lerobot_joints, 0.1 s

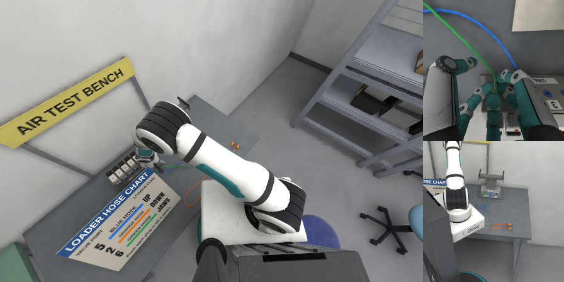R joints -61 58 95 -30 10 7, 373 532 904, 22 23 -95, 9 96 26, 46, tips 0 -60 146, 21 -7 147, 12 5 148, 12 -17 93, -5 -7 145. Torso joints 869. Base. Camera 5 187 1797, 48 -2 -87, -4 -100 0
{"j1.pos": -61.4, "j2.pos": 58.5, "j3.pos": 94.9, "j4.pos": -29.6, "j5.pos": 9.8, "j6.pos": 7.0, "grip.pos": 29, "thumb_x.pos": 0.0, "thumb_y.pos": -59.6, "thumb_z.pos": 146.4, "index_x.pos": 21.3, "index_y.pos": -7.3, "index_z.pos": 146.7, "middle_x.pos": 12.4, "middle_y.pos": 4.8, "middle_z.pos": 147.9, "ring_x.pos": 11.9, "ring_y.pos": -16.6, "ring_z.pos": 93.4, "little_x.pos": -4.7, "little_y.pos": -7.0, "little_z.pos": 144.5, "t1.pos": 868.7, "forward.pos": 0.0, "left.pos": 0.0, "turn_left.pos": 0.0}

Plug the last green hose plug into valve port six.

{"j1.pos": -61.4, "j2.pos": 58.2, "j3.pos": 94.8, "j4.pos": -25.9, "j5.pos": 10.1, "j6.pos": 3.4, "grip.pos": 27, "thumb_x.pos": 0.0, "thumb_y.pos": -59.7, "thumb_z.pos": 146.4, "index_x.pos": 20.6, "index_y.pos": -6.7, "index_z.pos": 146.0, "middle_x.pos": 3.8, "middle_y.pos": 7.5, "middle_z.pos": 147.0, "ring_x.pos": 12.2, "ring_y.pos": -17.0, "ring_z.pos": 94.0, "little_x.pos": -4.0, "little_y.pos": 1.6, "little_z.pos": 142.7, "t1.pos": 868.7, "forward.pos": 0.0, "left.pos": 0.3, "turn_left.pos": 0.0}
